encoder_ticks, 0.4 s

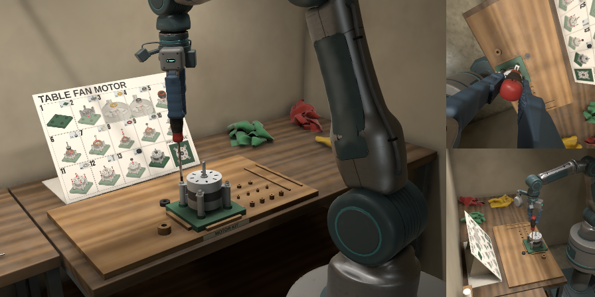R joints -11 13 90 -1 76 138, 530 91 267, 0 -1 -100, 80 -60 1, 31. Torso joints 52. Base. Camera -441 611 579, 78 -51 -35, -56 -83 -2
1926,2200,3072,2039,2918,3618,31,52,0,0,2048

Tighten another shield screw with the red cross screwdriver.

1930,2194,3084,2039,2917,3911,22,52,0,0,2048
